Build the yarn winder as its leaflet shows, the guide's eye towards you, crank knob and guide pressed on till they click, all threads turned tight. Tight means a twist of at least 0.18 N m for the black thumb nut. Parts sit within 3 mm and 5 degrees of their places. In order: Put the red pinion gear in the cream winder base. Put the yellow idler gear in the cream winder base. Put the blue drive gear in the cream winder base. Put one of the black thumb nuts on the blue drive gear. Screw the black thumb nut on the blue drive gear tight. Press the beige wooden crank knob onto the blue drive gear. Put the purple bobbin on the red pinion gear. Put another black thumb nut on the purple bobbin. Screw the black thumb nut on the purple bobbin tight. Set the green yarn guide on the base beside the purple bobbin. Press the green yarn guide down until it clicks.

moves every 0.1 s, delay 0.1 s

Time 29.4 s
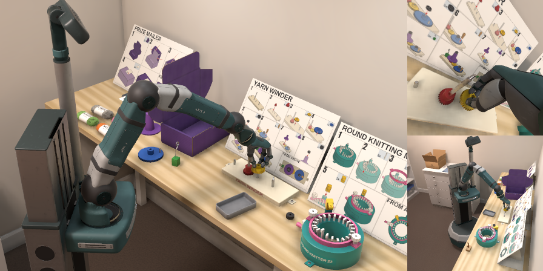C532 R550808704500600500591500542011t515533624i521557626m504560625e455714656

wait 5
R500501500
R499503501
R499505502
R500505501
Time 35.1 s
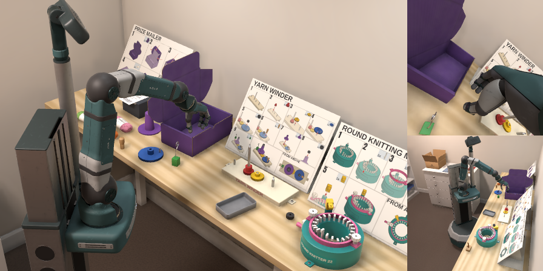C532 R491791738494599508572499569036t515521625i521572625m504572625e425704648

R448516503503495503500
R448513509503494503500
R450512515502493504500
R453514519502493504500
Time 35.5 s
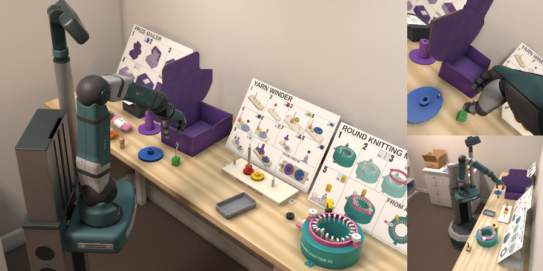C532 R469798739489599512566498575036t515521625i521572625m504572625e420704642

R461517518502494503500
R474518514501496502500
R486515509500498502500
R493511504500499501500
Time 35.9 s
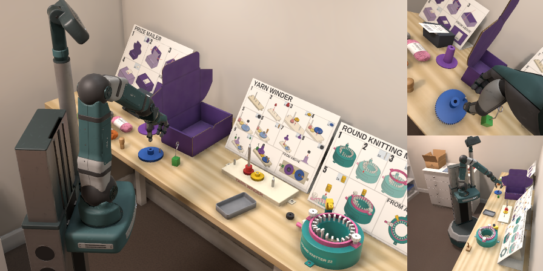C532 R453805746484598512559499581036t515521625i521572625m504572625e421704646

R496506501
hold
hold
hold
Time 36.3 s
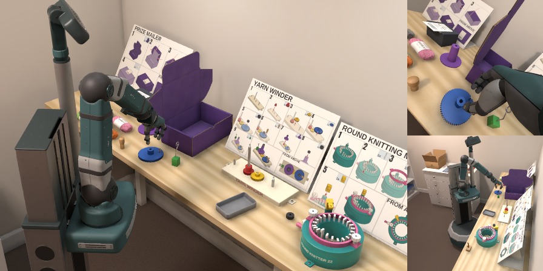C532 R451808746483598512558500581036t515521625i521572625m504572625e421704649

R497513503500499500500
R494526504
R494529504500499500500
R495525502501499500500
